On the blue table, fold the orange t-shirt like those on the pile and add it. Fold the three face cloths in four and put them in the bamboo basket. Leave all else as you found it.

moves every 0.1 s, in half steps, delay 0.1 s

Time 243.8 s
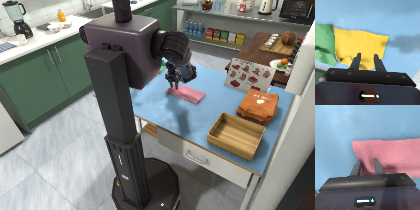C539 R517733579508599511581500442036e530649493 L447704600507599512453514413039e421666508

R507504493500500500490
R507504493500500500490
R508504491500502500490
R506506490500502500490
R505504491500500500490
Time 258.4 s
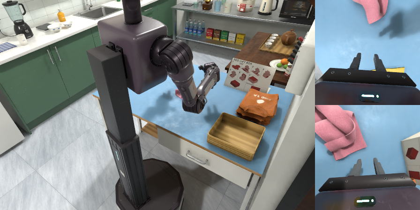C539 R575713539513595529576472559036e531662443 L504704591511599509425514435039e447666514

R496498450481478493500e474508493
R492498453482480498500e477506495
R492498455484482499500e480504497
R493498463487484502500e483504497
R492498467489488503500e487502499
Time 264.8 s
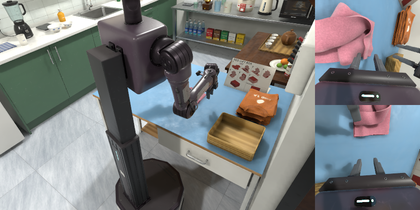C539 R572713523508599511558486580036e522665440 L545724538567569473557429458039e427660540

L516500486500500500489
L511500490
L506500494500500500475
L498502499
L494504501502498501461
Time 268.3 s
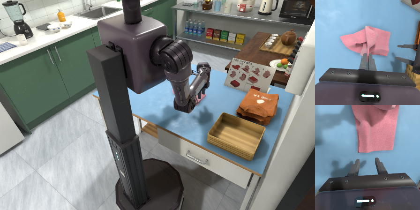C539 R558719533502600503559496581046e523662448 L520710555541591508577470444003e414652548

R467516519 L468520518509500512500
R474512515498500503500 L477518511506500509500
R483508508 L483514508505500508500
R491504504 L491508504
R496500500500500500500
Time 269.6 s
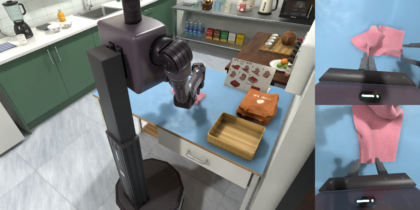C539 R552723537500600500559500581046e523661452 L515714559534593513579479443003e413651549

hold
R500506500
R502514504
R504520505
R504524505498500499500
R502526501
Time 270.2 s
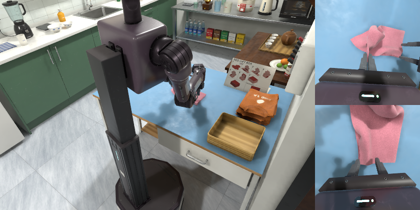C539 R553726538500600500559500581046e524660453 L515714559534593513579479443003e413651549

R501524498
R500518496
R499512497
hold
hold
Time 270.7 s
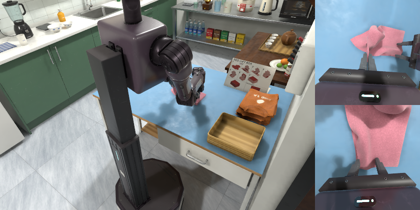C539 R553732539500600499559500581046e526659455 L515714559534593513579479443003e412651549

hold
R499502497
R499504497
R499504497
hold
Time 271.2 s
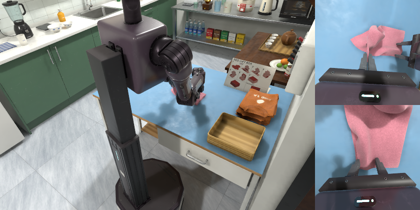C539 R553732539500600499559500581046e526659455 L515714559534593513579479443003e412651549

R499502497502500501492
R500504500
R502504501500500500490
R502502501
R503502499500500500490
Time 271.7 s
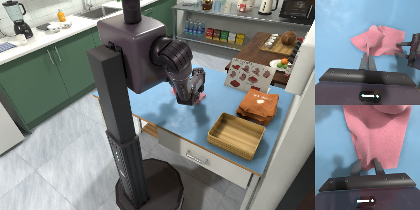C539 R553733539500600500559500581036e526659455 L515714559534593513579479443003e413651549

R503502499
R503504499500500500490
R503504499500500500490
R503504499500500500494
R503502499
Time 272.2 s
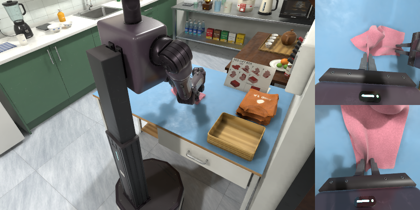C539 R554733540500600500559500581013e527658456 L515714559534593513579479443003e413651549

R503502499500500500493
R503504499500500500494
R504504500
R504502500
R503502499
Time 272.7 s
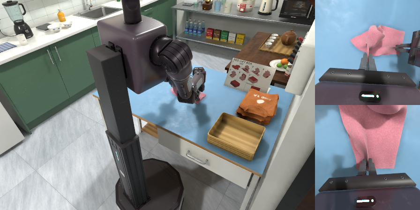C539 R555733541500600500559500581006e527657458 L515714559534593513579479443003e413651549

hold
hold
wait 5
R502490497 L499486497
R500476496 L499472497501500498500
R500460493504502498500 L500462496499502494500
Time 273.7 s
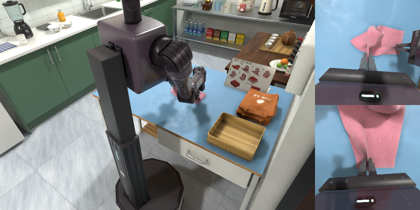C539 R555731541500600500559500581006e527657458 L515712559534593513579479443003e413651549

R502446489509506494500 L500456496495504490500
R503438480511508490500 L503452492492504486500
R501436475511506490500 L505450489491504485500
R503438472510506492500 L506452490491506485500
R505438470510506492500 L508452491491506485500
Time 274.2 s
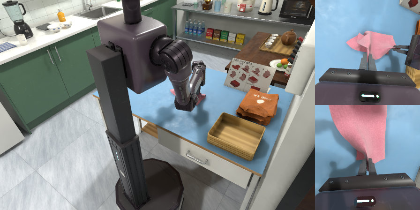C539 R555716537508599508562489577006e524662448 L515700557545589506574466442003e409649550

R505440470508506491490 L508452491491504485500
R505440470508506491500 L506452490492504486500
R503440469509506494500 L506452490491504488500
R504440467509506494500 L508452491491504488500
R505442465507506493500 L509452489494504487500
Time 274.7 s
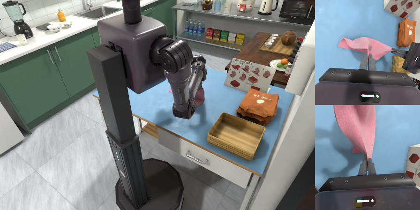C539 R556697529516597517566477572004e520665436 L518686555557582496566451442003e405646552

R505442465507506493500 L507452488494504487500
R506442464507506493500 L507454488493504489500
R504442463510506492500 L508454486491504488500
R505444461510506492500e488504478 L510454487492504486500
R506444459507506493500 L508454486494504487500
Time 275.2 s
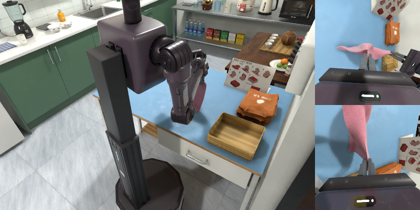C539 R558683520524595522567467566004e518666430 L520675553565575489558441444003e404644552

R506446457507506493500 L508454486493504489500
R507448458509506494500 L510456487493504489500
R505454461507504493500 L510462487493504489500
R504462467506504494500 L507468488495504490500
R503472476505504496500 L505476491495502492500
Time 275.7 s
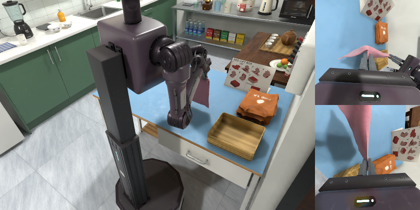C539 R559669510531591527568459561004e514666424 L522664550572567482549432446003e404644553

R502482482 L504484493496502495500
R502490489
R500496496501500498500 L499496497501500498500
hold
hold
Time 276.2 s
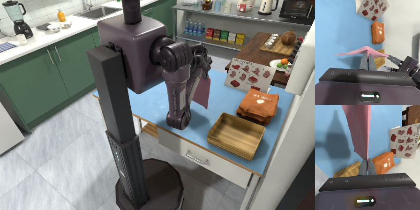C539 R560666507533590528568457559004e513666423 L523661549574564480546429447003e404644553

hold
hold
R501500498
hold
hold
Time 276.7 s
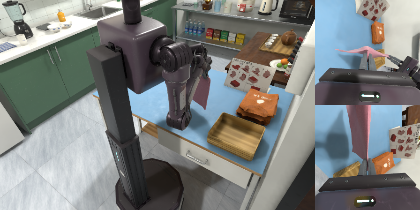C539 R560666507533590529568457559004e513666422 L523661549574564480546429446003e404644553

hold
hold
hold
hold
hold
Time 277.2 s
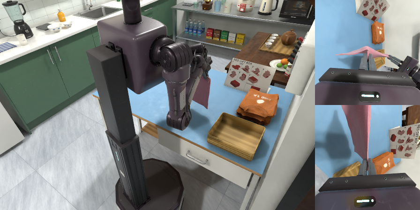C539 R560666507533590529568457559004e513666422 L523661549574564480546429446003e404644553

hold
hold
hold
hold
hold
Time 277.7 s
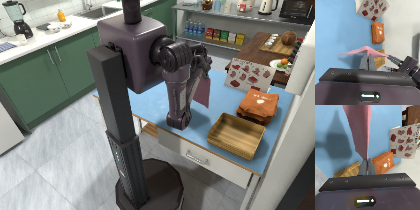C539 R560666507533590529568457559004e513666422 L523661549574564480546429446003e404644553

hold
hold
hold
hold
hold
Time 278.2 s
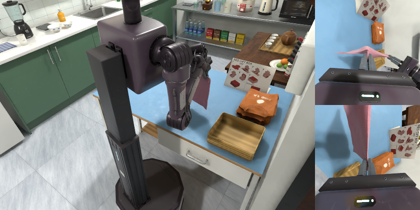C539 R560666507533590529568457559004e513666422 L523661549574564480546429446003e404644553

hold
hold
hold
hold
hold
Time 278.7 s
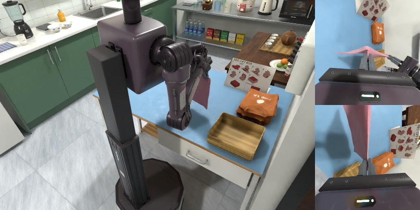C539 R560666507533590529568457559004e513666422 L523661549574564480546429446003e404644553

B498503501
B494508502
B489514503
B484519505
B479524507
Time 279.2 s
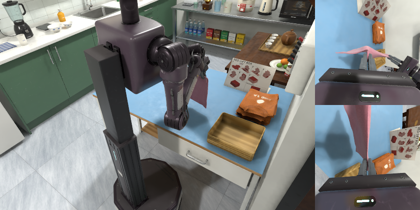C539 R553666509532590529567457560004e507666424 L516661551574564481547430447003e396644553

B476530508
B472535509
B469538510
B465542511
B462545512
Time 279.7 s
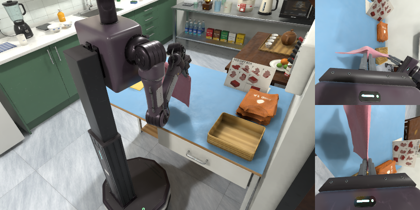C539 R526666516531590530565457562004e483666430 L487661557575564483549430449003e368644555

L497498498 B460548513
B458551514
B456553514
B455554514
B455555514
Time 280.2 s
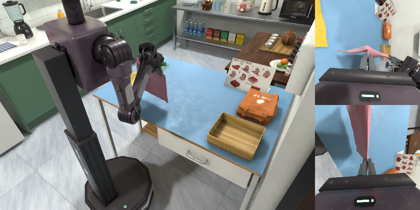C539 R490666524530590531562457565004e456666435 L450661563576564487551429451003e335644555

B455554514
B455554515
B456553515
B457552514
B459550513
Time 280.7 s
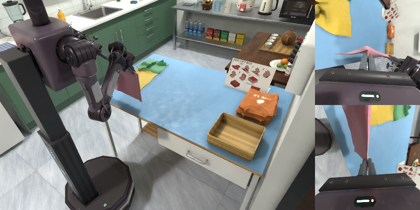C539 R444666532528590533558456569004e411666441 L401661568576564491554429454003e284645553

B461547512
B464544511
B467540511
B470536510
B474532509
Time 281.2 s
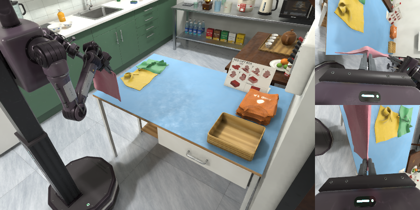C539 R410666536527590534555456571004e382666444 L366661570577564495556429456003e250645550

B478527507
B482522506
B486517504
B491511503
B496505501
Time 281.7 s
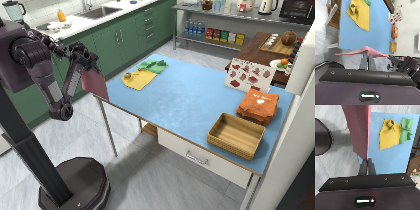C539 R395666537526590535554456572004e369666445 L350661570577564496557429458003e235645549

hold
hold
hold
hold
hold
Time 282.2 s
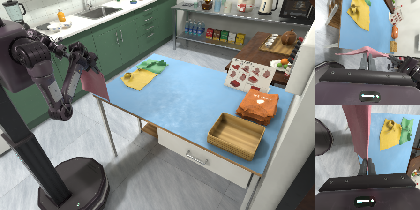C539 R395666537526590535554457572004e368666444 L350661571577564496557429458003e233645548

L498498496
hold
hold
hold
hold
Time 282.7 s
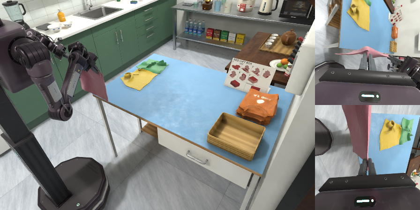C539 R395666537526590535554457572004e368666445 L350661570577564496557429458003e233645548

R499506497 L499510497
R501516498 L499522497
R503524499499498502500 L501534498
R506530501 L504540500500498500500
R509534505497498501500 L507544504497498501500
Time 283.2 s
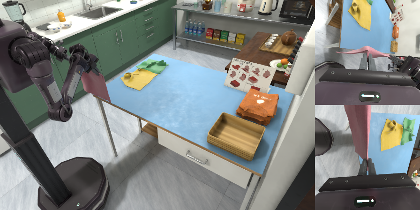C539 R395671538525590535554457573004e368666442 L350668571577564496557429458003e232646544

R512534512 L510542511
R516532519 L515540518499502502500
R521532527499500502500 L519538526
R525532532498500503500 L525536532
R525530532 L526536535497500501500
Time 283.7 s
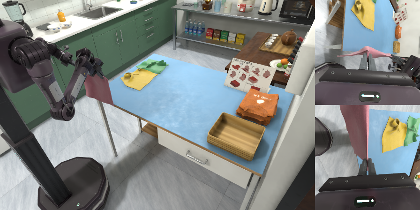C539 R400681544523592532554460574004e371666446 L355679577576564495557429458003e238649546

R525530532498500499500 L525534532497502501500
R526530530498500499500 L523532531
R526528530499500502500 L523530531
R525528532 L525528532499500502500
R524528534 L526526535
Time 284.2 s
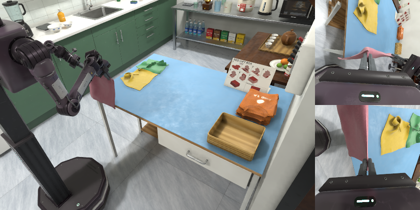C539 R407690554523592531554462575004e376665453 L362689587576565492557429459003e248652551

R526528535500498500500 L526526535
R527528533 L526528535
R527528533500500500500 L526528535500500500500
R527526533 L524526534
R527526533500500500500 L526526535
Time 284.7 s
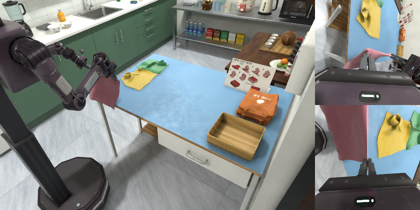C539 R414697563522593531554462575004e381664460 L368696596576565492557429459003e256652555

R527526533 L526526535
R525526532 L525526532
R523522528 L522522530
R517516522 L517516522
R511510516 L511510516
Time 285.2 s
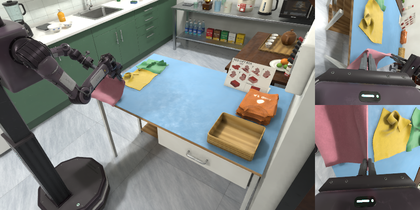C539 R421704573522593530554462575004e387660468 L375703606576565492557429459003e267651560

R508506510 L506508509
R505502503 L502502504
hold
hold
L499498497
hold
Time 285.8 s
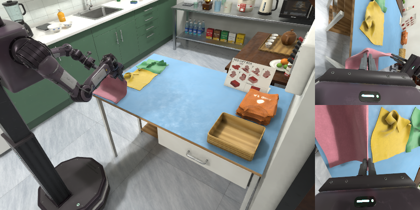C539 R422706575522593531554462575004e388659470 L377705608576565492557429459003e271650562

hold
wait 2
R492492490 L492492490
R483484482 L484484483
R476476474 L474478474
R471470470 L470472469499500502500
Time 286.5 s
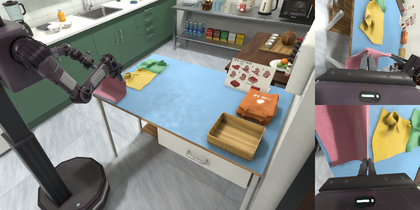C539 R420704573522593531554462575004e387660469 L375703606576565492557429459003e268650561

R467468466499500502500 L467468466
R465468462 L467464463
R467466463 L465464462
R467464463 L467464463
R468464464 L468462464500500500500
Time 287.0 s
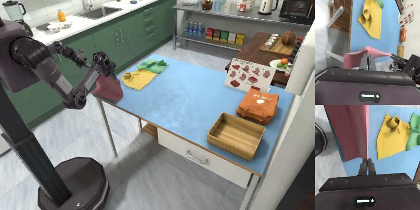C539 R410694563522593531555462575004e380664460 L365693595575566492558429459003e254651555

R471462463 L470458465
R473456464501500498500 L473454464503500499500
R473454464 L474450463503498499500
R474454463501500498500 L474446463
R476452462 L475446464501498498500
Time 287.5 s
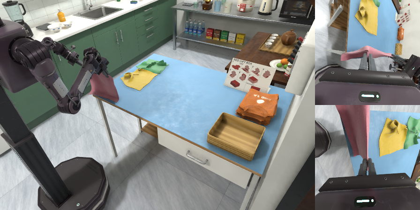C539 R403683554523592531554461574004e375665455 L357682587575566494558430458003e245650552

R478454463501498498500 L478450463
R476460462503498499500 L478454460501498498500
R475468461503500499500 L476464462
R474478458501500498500 L474474458501498498500
R474494458 L474490458
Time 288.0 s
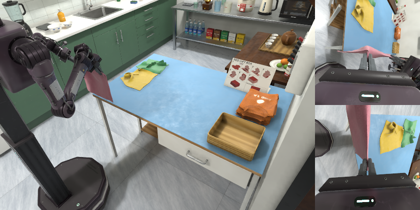C539 R396673544524591534554459574004e369666450 L351670577576565496558430458003e236647548

R478510463 L477508465
R492526486 L494528487499502502500
R510540511499500502500 L512542512
R522548525496500502500 L523548531497502501500
R525548532496500502500 L527550536496502502500
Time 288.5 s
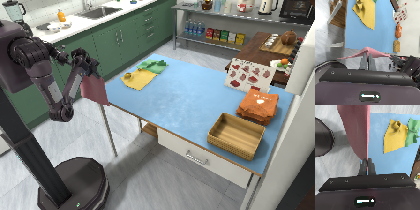C539 R394681542523592532554460574004e371666443 L349678575576565494557429458003e234648544

R525542532496500502500 L526544535
R524536529 L524538534499502502500
R523532531499498502500 L526534535
R527532533 L527532536499502502500
R527530536499500502500 L528532538
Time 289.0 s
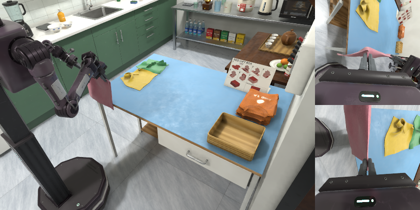C539 R401691552521593530554463576004e375666451 L357689586575566491557429458003e245651550

R529532537 L530532539499500502500
R527532536499500502500 L528532538499500502500
R528530534499500502500 L529532537
R528530534 L529530537500500500500
R527528533497500501500 L527530536499502502500
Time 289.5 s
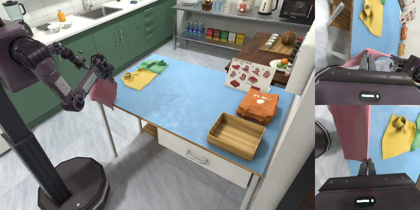C539 R409700561520594528555465576004e379664458 L365698596574566490557429459003e254651555

R523524528 L523526531
R518520525 L519520526
R514514516 L513514517
R511508509 L507508511
L503504502
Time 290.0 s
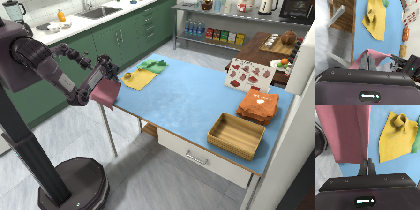C539 R414706569520594527555466576004e384661466 L370705604574567488557430458003e265650561

hold
hold
hold
hold
hold
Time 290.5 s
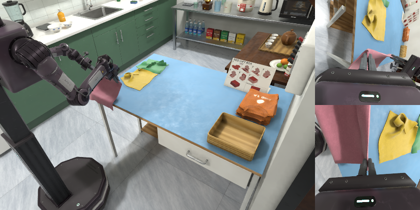C539 R414706569520594527555466576004e385661466 L370705604574567489557430458003e266650561

hold
hold
hold
hold
R503504502 L502502501502498501500
R506510506503500499500 L504508505504496500500
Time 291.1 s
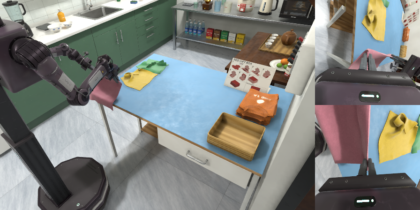C539 R414706569520594527555466576004e385661466 L371705604574567489558430458003e266650561

R508514510504500498500 L506514509507494500500
R512518512505498496500 L507518511509492501500
R515522514506498494500 L509520512512492500500
R514522516508500495500 L510524514512492500500
R514522516508500495500 L512524515513490501500
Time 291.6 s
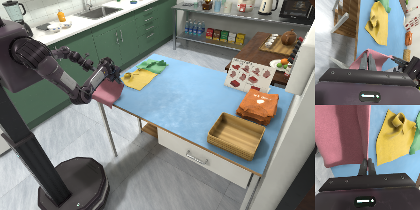C539 R417712573523592531554461575004e388660467 L373710608574567498560433456003e266651559

R516524517508500495500 L511522516513490501500
R515522518505500496500 L511522516513492501500
R513522517505500496500 L513522517513492501500
R512518515505500496500 L511518516511492502500
R510516511504500498500 L509514512509494501500
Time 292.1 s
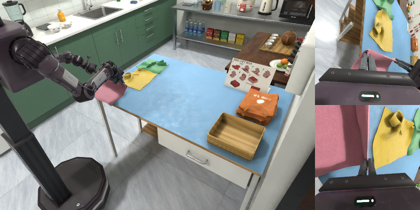C539 R421718579526590536553455573004e392658470 L377717613573567512564439453003e269653557

R507508507 L506510509507496500500
R503506502503500499500 L504506505504496500500
hold
R499500497501500498500
L498498499502500501500
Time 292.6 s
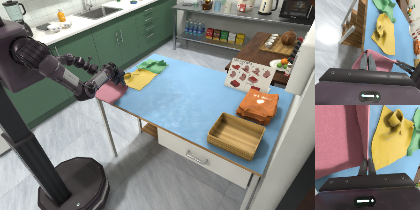C539 R422721581527589538552454571004e393657472 L378719615573567516565441453003e271654556

hold
R502498497
hold
L499496497
R499490494497498501500 L496490495499500502500
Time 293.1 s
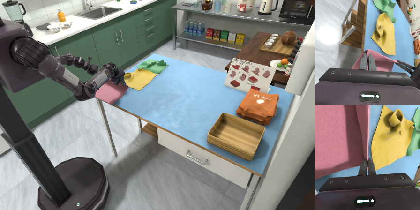C539 R423721581527589538552453571004e393657472 L378719615572567516565441452003e271654556

R496480491496498502500 L494482491497502501500
R492470486495500504500 L491472485494504501500
R491466480492500505500 L488466481493504500500
R489466479490500505500 L485466479492506502500
R489468477490500505500 L484468473492506502500
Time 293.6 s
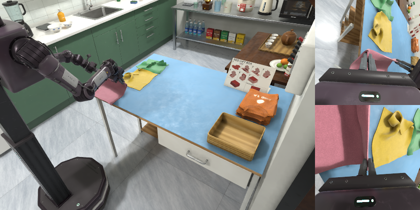C539 R421713577523592532554460574004e391658471 L376712611572568510564439453003e267653557

R485470472489500507500 L481468470490506501500
R482474468488500509500 L477472465488508500500
R483480466488500509500 L476480462488508500500
R482490468488500509500 L476490462487508502500
R484502469488500509500 L478502463489508503500
